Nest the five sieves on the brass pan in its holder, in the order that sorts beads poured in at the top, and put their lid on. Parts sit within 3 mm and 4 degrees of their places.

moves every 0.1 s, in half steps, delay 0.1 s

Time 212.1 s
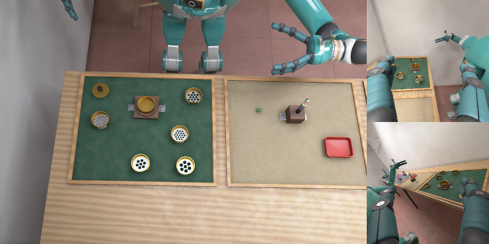C569 R437719438568507427430533437126t500425646i512574647m488574647e415747545 L575709388401507510510504599126t500575645i512426647m488426647e641760433

hold
R500494500e498520488 L500492502
R500478502498500500500e496544468 L500476502498500500500e491482497
R500462502e493548452 L499458504e485466497
R500450502498500500500e490532445 L499446504498500500500e485452497
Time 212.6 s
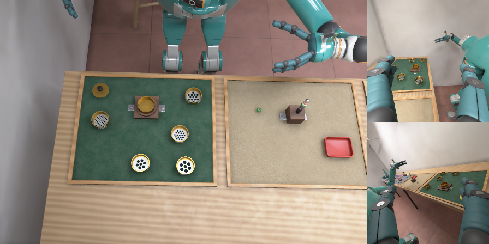C569 R437716438568506427430532437126t500425646i512574647m488574647e415751541 L575705389401507510510505599126t500575645i512426647m488426647e640758433

R500444502e486516446 L500444502e487446498
R500448502e490502455 L500448502500500500500e488448502
R502458502500498500500e493496463 L500458502e489450508
R502462502e496494464 L500464500e490452512
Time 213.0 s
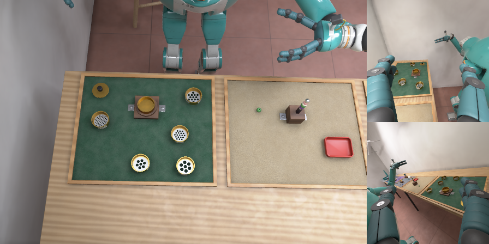C569 R437704438568506427429532437126t500425646i512574647m488574647e412756530 L575693390401507510511506599126t500575645i512426647m488426647e638747432

R500464498e497492462 L502466498e488452514
R499474496502500502500e502494463 L501480494e487456519
R501492494504500501500e506502466 L499500492504500499500e489474518
R501504494e506508479 L499512494
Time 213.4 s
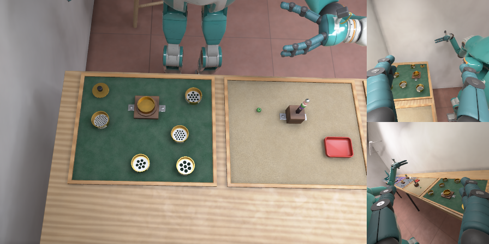C569 R437697438569506428430532436126t500425646i512574647m488574647e412754522 L575687389401507510511506599126t500575645i512426647m488426647e635736436

R501504496504500499500e501504492
R500498500
L500492502
hold
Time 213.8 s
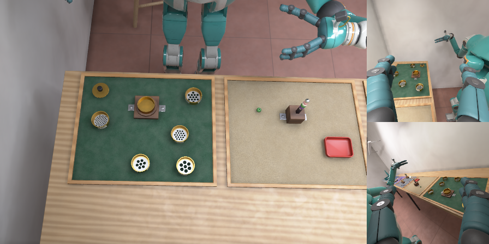C569 R437698437569508428430534437126t500425646i512574647m488574647e413755519 L575689388401507510511504599126t500575645i512426647m488426647e634736437

B502498493
B508494478
B514489460
B518484447
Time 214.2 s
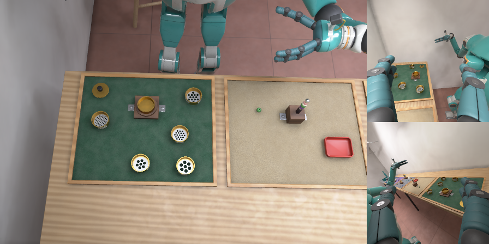C569 R433698440565507425427533440126t500425646i512574647m488574647e412755521 L569688385401507514515504599126t500575645i512426647m488426647e631735433

B520482440
B519483442
B516486452
B511491468
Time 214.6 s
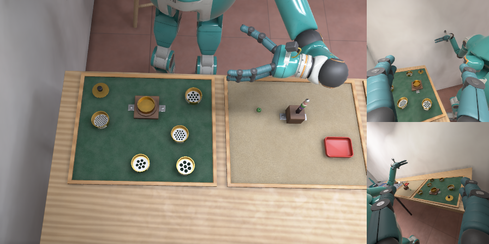C569 R416698448552508415418534454126t500425646i512574647m488574647e410755532 L540688371405507532532504595126t500575645i512426647m488426647e611735408

B504497486
hold
hold
hold
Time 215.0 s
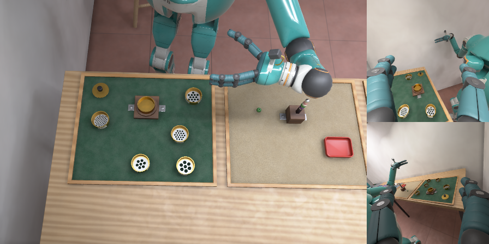C569 R413698451548507413416533457126t500425646i512574647m488574647e410755536 L534688369407507535536504593126t500575645i512426647m488426647e603735400

hold
hold
hold
hold
